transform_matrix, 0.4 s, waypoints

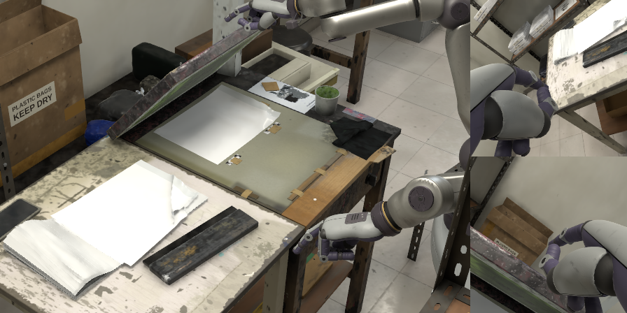R 580 -491 370, 31 -25 -92, 72 -57 40, 0, tips 36 86 104, 29 124 133, 5 28 84, -11 25 77. L 478 229 256, 17 8 -98, -93 35 -13, 0, tips 36 -86 104, 29 -124 133, 6 -28 83, -11 -25 77. Camera 771 1292 1321, -7 -80 -60, -100 6 4
right matrix: 0.623 0.717 0.312 0.580 0.782 -0.570 -0.251 -0.491 -0.001 0.401 -0.916 0.370; gripper: 0.000; thumb: 0.036 0.086 0.104; index: 0.029 0.124 0.133; middle: 0.005 0.028 0.084; ring: -0.011 0.025 0.077
left matrix: -0.334 -0.927 0.170 0.478 -0.933 0.350 0.081 0.229 -0.135 -0.131 -0.982 0.256; gripper: 0.000; thumb: 0.036 -0.086 0.104; index: 0.029 -0.124 0.133; middle: 0.006 -0.028 0.083; ring: -0.011 -0.025 0.077

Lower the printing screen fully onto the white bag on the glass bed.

right matrix: 0.624 0.717 0.312 0.575 0.781 -0.570 -0.253 -0.499 -0.004 0.402 -0.916 0.373; thumb: 0.035 0.086 0.104; index: 0.029 0.123 0.133
left matrix: -0.333 -0.928 0.169 0.479 -0.933 0.350 0.082 0.229 -0.136 -0.131 -0.982 0.256; thumb: 0.037 -0.086 0.104; index: 0.029 -0.123 0.133; middle: 0.005 -0.027 0.083
